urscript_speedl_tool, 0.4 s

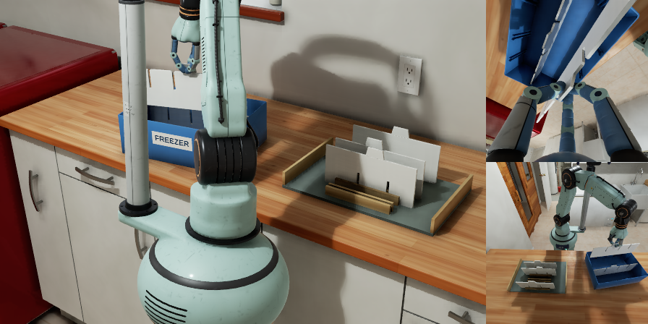R -167 611 1755, -12 99 10, -42 4 -91, 1, tips 0 -10 147, 5 5 146, -5 5 146. Base. Camera 882, -1 46 89, 100 2 0

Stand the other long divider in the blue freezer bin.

speedl(in_tool([0.008, -0.002, 0.027, 0.00, -0.02, 0.02]), a=5)
rq_move(240)
set_thumb([0.000, 0.000, 0.000])
set_index([0.000, 0.000, 0.000])
set_middle([0.000, 0.000, 0.000])
set_base([0.000, 0.000, 0.000])
